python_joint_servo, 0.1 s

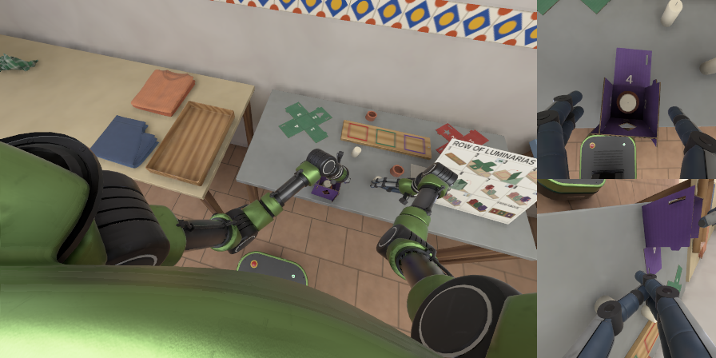R joints 27 26 61 5 -88 -104, 586 -362 78, 16 69 -71, 16 69 71, 0, tips 0 25 138, 12 21 156, -12 23 156. L joints -36 15 87 27 -65 109, 546 -136 137, 38 -4 -93, -10 -100 0, 117, tips 0 67 146, 12 -67 147, -12 -67 147. Torso joints 723. Base. Camera 95 14 908, 43 12 -90, 27 -96 0
right.servo_j([0.472, 0.454, 1.061, 0.085, -1.537, -1.821])
right.gripper.move(0.000)
right.move_thumb(0.000, 0.025, 0.138)
right.move_index(0.012, 0.021, 0.156)
right.move_middle(-0.012, 0.023, 0.156)
left.servo_j([-0.622, 0.257, 1.520, 0.468, -1.139, 1.895])
left.gripper.move(0.117)
left.move_thumb(0.000, 0.067, 0.146)
left.move_index(0.012, -0.067, 0.147)
left.move_middle(-0.012, -0.067, 0.147)
torso.move(0.723)
base.move(0.000, 0.000, 0.000)

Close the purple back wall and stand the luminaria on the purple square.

right.servo_j([0.475, 0.460, 1.052, 0.081, -1.529, -1.816])
right.move_thumb(0.000, 0.033, 0.132)
right.move_index(0.012, 0.016, 0.155)
right.move_middle(-0.012, 0.018, 0.155)
left.servo_j([-0.647, 0.236, 1.480, 0.451, -1.026, 1.856])
left.gripper.move(0.107)
left.move_thumb(0.000, 0.059, 0.148)
left.move_index(0.012, -0.061, 0.148)
left.move_middle(-0.012, -0.061, 0.149)
